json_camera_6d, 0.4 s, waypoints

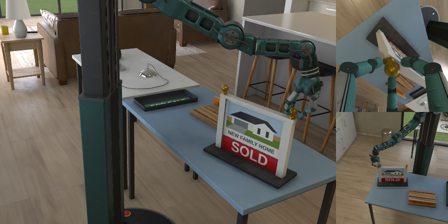R 483 -4 1431, -27 80 53, -80 -49 34, 41, tips 0 -29 152, 25 14 153, -25 14 152. Base. Camera 890, 3 -91 -41
{"arm": {"position": [0.483, -0.004, 1.431], "rotation": [-0.539, 0.334, -0.773, -0.799, -0.494, 0.343], "gripper": 0.041, "thumb": [0.000, -0.029, 0.152], "index": [0.025, 0.014, 0.153], "middle": [-0.025, 0.014, 0.152]}, "base": [0.000, 0.000, 0.000]}

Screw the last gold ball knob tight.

{"arm": {"position": [0.482, -0.003, 1.431], "rotation": [-0.544, 0.335, -0.769, -0.796, -0.497, 0.347], "gripper": 0.038, "thumb": [0.000, -0.027, 0.152], "index": [0.022, 0.012, 0.152], "middle": [-0.024, 0.013, 0.152]}, "base": [0.000, 0.000, 0.000]}
